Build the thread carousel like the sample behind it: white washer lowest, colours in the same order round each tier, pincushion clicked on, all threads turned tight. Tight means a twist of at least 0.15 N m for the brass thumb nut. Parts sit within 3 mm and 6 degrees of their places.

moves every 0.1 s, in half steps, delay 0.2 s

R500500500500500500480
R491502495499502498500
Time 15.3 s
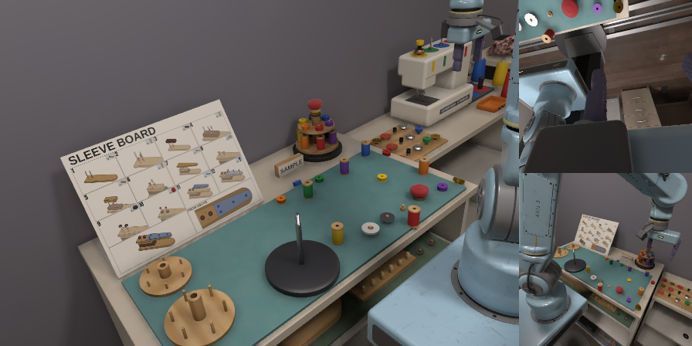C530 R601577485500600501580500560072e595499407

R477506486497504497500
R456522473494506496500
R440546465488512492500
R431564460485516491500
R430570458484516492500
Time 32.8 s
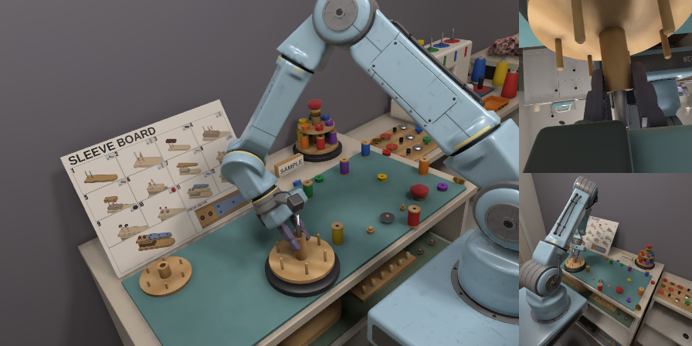C530 R500637413544582463564500577024e530533436

hold
R501500502500500500510
R501500502500500500508
hold
hold
R500500500
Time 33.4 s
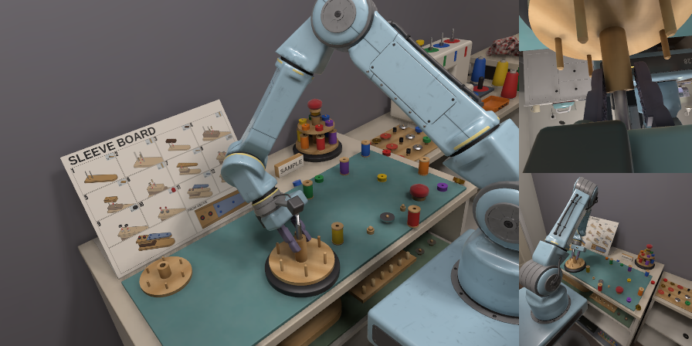C530 R500637413544582463564500577032e530533436

R497500499
R493490503
R485474511
R475456519
R470446526
R478452546504500505507
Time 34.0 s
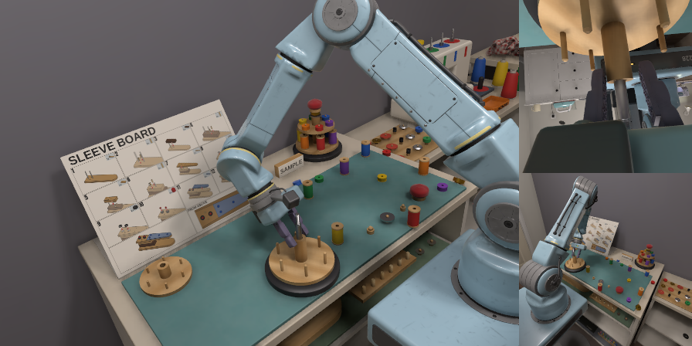C530 R497632415544582463564500577032e531531435

R497472575512500512500
R513494599517500521500
R521506606519498525500
R526514608519498525500
R529518609519498525500e549492529
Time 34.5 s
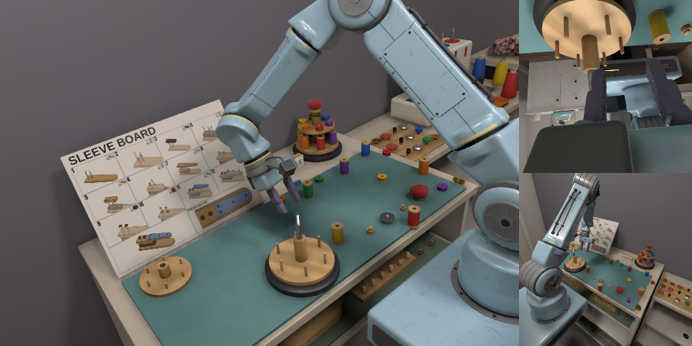C530 R497626436532591473563500577039e540526436

R530520607519500525500e549496529
R530520607519500525500e547498528
R529522605521498524500e543502530
R526526602521498524500
R523528586516500522500
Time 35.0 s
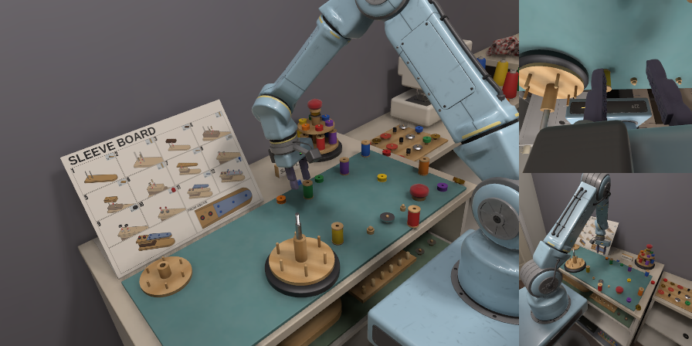C530 R504631466511599491562500578039e553525445

R516530565511500515500
R509524537508500508500
R504512514
R501502502
hold
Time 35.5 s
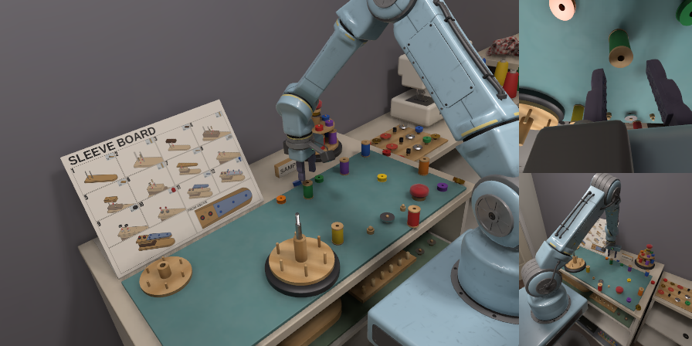C530 R509637481499600500562500578039e558528450

hold
R499516498
R499532498
R500534500
R503526501
R503524503
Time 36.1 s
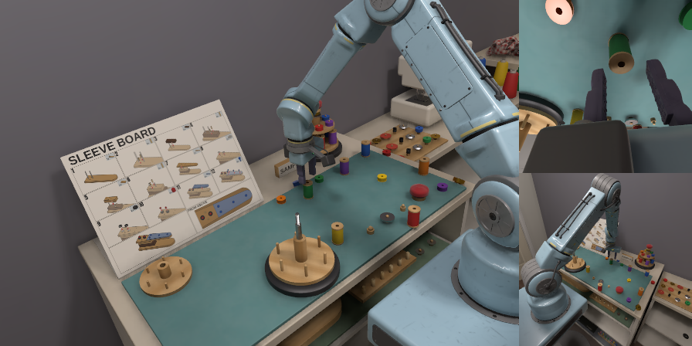C530 R508642481500600500562500578039e556531452

R502522504
hold
hold
R500500500
R500502500500500500461
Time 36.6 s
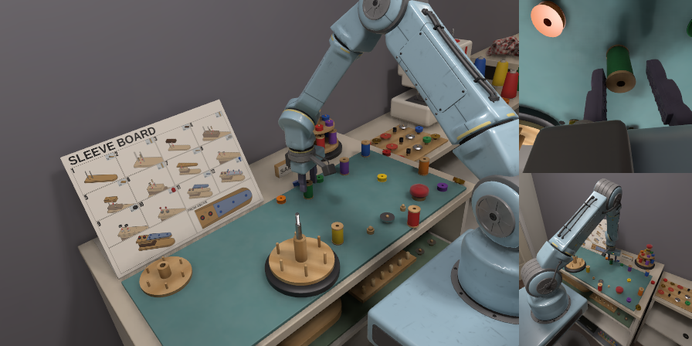C530 R509646481499600500562500578039e555533454

hold
hold
hold
hold
hold
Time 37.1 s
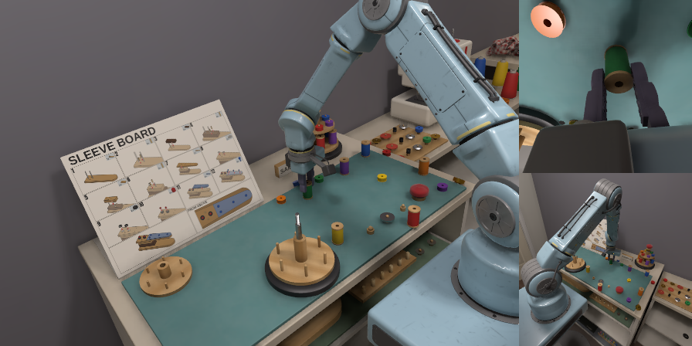C530 R509647481499600500562500578024e555533454

hold
hold
R500482500
R498464494
R495452472
R488452446
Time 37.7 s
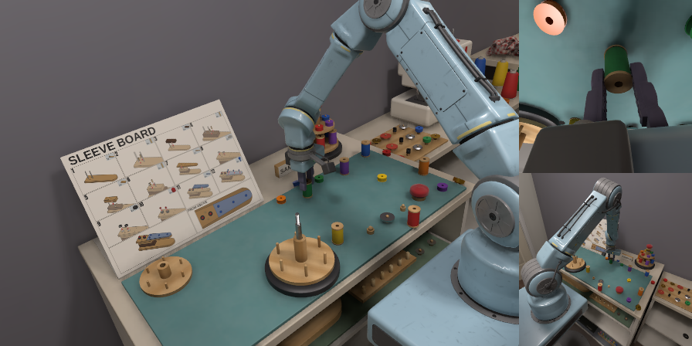C530 R509643481499600500562500578024e556531452

R483456425
R482462410
R480468402
R480472400
R479476403
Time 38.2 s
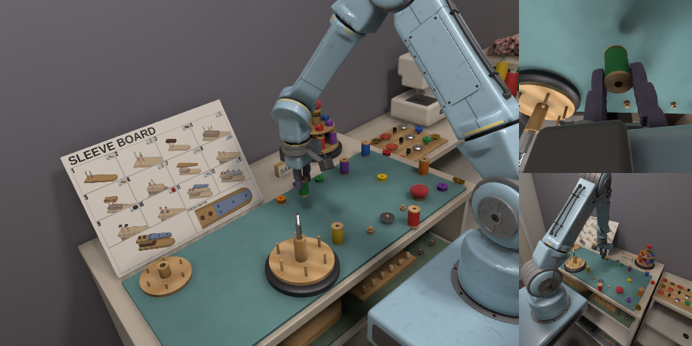C530 R504632460499600500562500578024e554519438

R480480402500500500500
R480484402
R480488406
R485500428
R491510452e483500485
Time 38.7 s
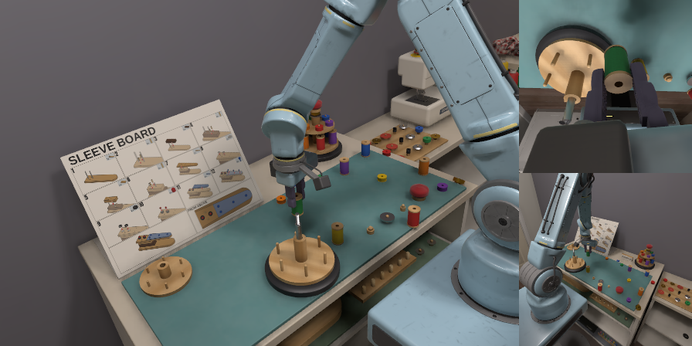C530 R499627434499600501562500578024e550512423

R496510476e490504498
Re498502501
hold
hold
R501508502
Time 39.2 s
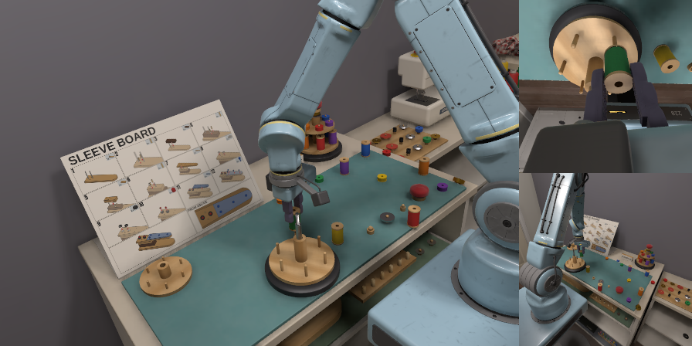C530 R498628427499600500562500578024e548512421

R501516502
R500520500
R500518500
R500524500
R500532500
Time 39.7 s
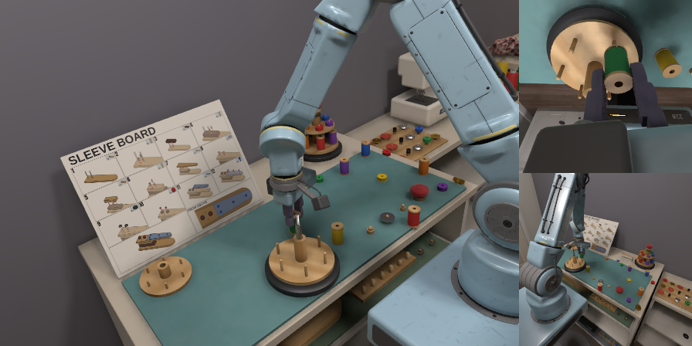C530 R498632427499600500562500578024e545514422

R500532500
R500526500
R500514500
R500506500
hold
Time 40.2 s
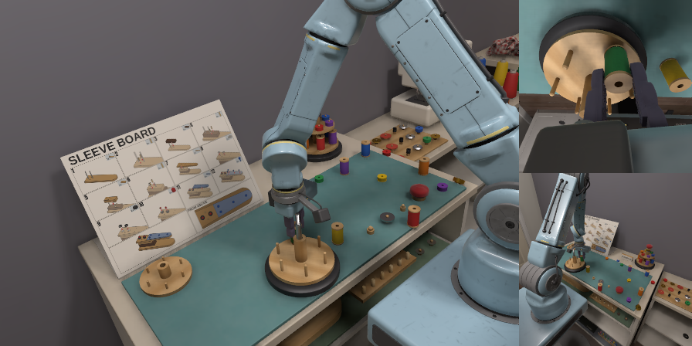C530 R498639427499600500562500578024e540518424

hold
R500500500500500500510
R500500500500500500509
hold
hold
R499492498
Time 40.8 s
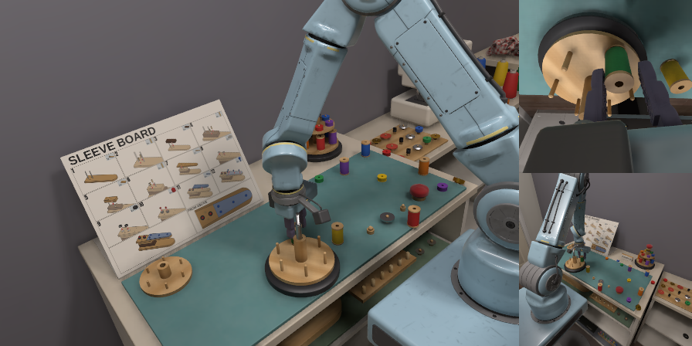C530 R498639427499600500562500578033e540518424

R497478499
R497462499
R500446500
R509442501
R522450506500502500500
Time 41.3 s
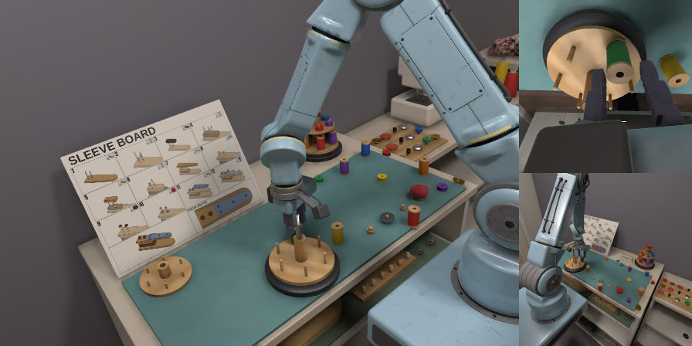C530 R497633427499600500562500578033e545514422

R542476513500506500506
R564512519500510500500
R577538522500512500500
R576548520500514500500
R561546516500512500500
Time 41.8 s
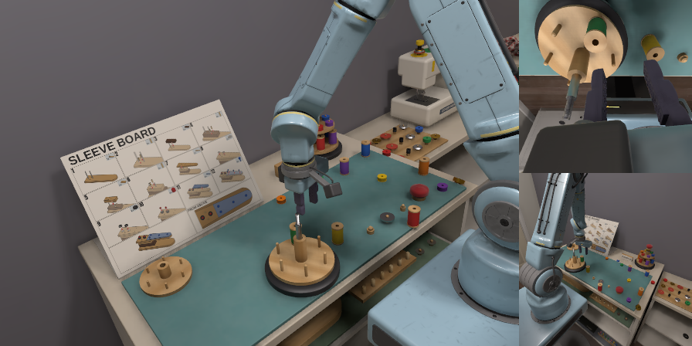C530 R508627430499600501566500575039e554509420

R539540510
R519528505499502498500
hold
R503502501
R500500500
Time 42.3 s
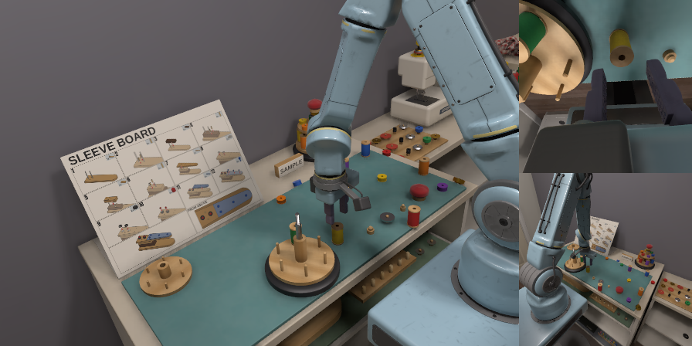C530 R520638433500600500571500570039e552512424

hold
R500508500
R500522500500502500500
R500532500
R500530500
